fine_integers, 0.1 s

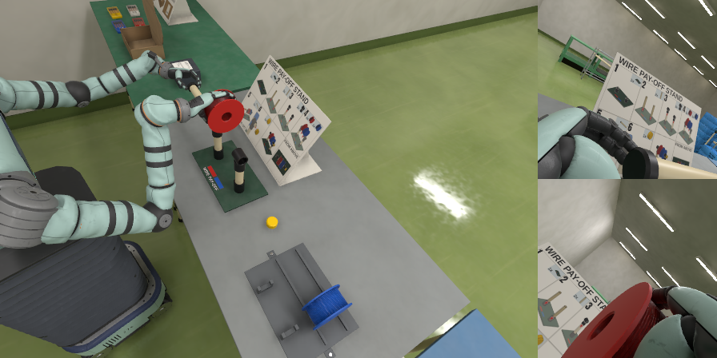R 595 -157 271, 66 -12 -74, 73 -14 67, 81, tips 13 -9 103, 18 96 100, 4 95 102. L 655 120 181, -19 -97 -18, -98 19 0, 30, tips 12 -18 104, 18 -61 105, 3 -60 105. Base. Camera 208 -742 833, 46 42 -78, 75 -66 9
59508,-15716,27058,19303,16049,6209,8060,1285,-892,10308,1840,9552,9968,370,9549,10189,65511,11988,18123,11860,-14305,9880,3029,1249,-1791,10412,1827,-6137,10517,324,-6022,10508,0,0,0

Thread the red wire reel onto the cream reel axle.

59450,-15619,26899,19289,16042,6211,7705,1166,1884,10442,1762,7609,10481,401,8128,10389,65468,12017,18162,11853,-14308,9881,1528,1596,-4368,9529,1669,-4432,10022,374,-5120,10209,-4,-4,0
